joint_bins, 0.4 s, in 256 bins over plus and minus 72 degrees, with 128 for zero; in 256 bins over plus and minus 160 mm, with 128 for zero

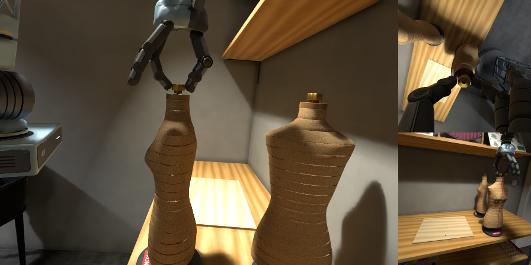R joints 39 2 7 113 0 65 150, 481 -261 475, 0 0 -100, -100 3 0, 30, tips 0 -29 176, 30 99 175, 0 24 177, -30 96 175. Torso joints 529. Camera 329 -735 449, 40 90 -17, 92 -40 7

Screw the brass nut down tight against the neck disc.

128 128 128 128 127 128 65 55 128 128 128 128 141 119 128 130 129 128 143 118 128
